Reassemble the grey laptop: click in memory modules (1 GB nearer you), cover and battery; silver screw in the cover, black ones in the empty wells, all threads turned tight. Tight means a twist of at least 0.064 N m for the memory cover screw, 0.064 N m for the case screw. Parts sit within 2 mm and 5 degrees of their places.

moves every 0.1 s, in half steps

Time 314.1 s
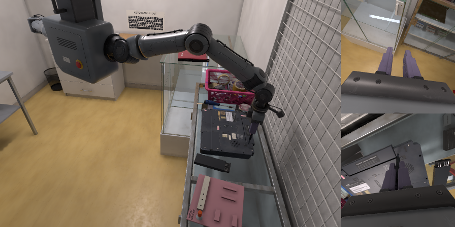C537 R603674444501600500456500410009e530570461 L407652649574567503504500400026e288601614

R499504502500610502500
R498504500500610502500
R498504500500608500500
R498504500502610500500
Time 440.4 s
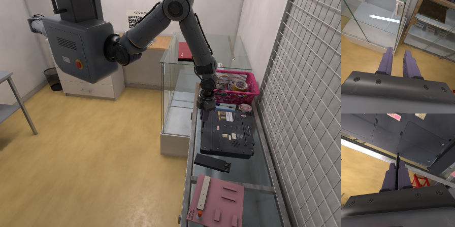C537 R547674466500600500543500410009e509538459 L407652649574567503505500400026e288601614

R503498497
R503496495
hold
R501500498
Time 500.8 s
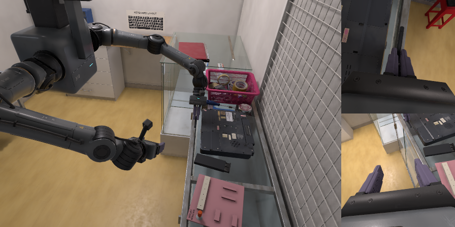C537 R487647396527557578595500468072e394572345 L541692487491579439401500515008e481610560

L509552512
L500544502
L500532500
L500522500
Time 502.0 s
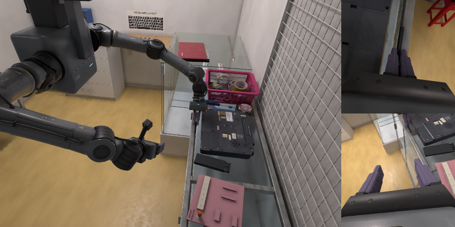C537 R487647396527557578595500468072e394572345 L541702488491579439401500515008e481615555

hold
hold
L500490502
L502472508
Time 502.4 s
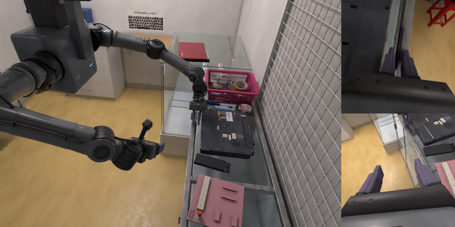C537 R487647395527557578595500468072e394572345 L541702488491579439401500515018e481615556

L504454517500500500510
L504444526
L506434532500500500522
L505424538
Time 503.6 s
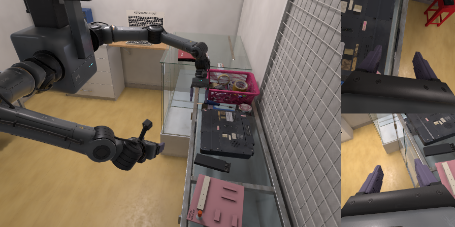C537 R487647395527557578595500468072e394572345 L543671502491579439401500515072e480599571

hold
hold
hold
hold
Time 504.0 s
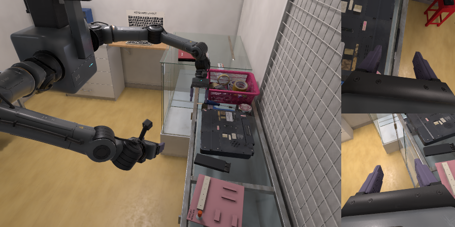C537 R487647396527557578595500468072e394572345 L543671502491579439401500515072e480599571

hold
hold
hold
hold
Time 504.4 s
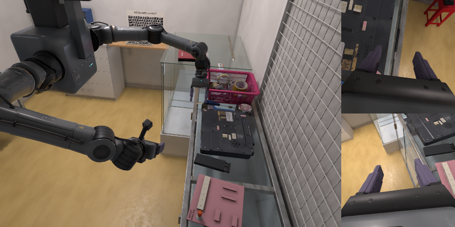C537 R487647396527557578595500468072e394572345 L543671502491579439401500515072e480599571

done
